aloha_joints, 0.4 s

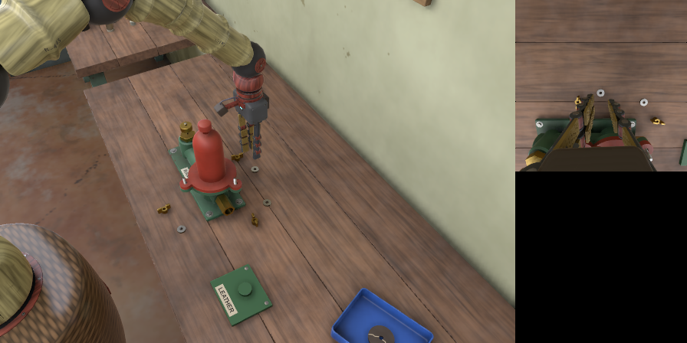R joints -1 39 29 69 0 43 19, 713 13 90, -1 0 -100, -30 -95 0, 29. Torso joints 356. Camera 100 -603 902, 49 48 -72, 67 -74 -3
[-0.017, 0.679, 0.512, 1.197, 0.003, 0.753, 0.323, 0.22, 0.356]

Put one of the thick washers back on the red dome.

[-0.018, 0.740, 0.528, 1.167, 0.003, 0.697, 0.321, 0.22, 0.356]
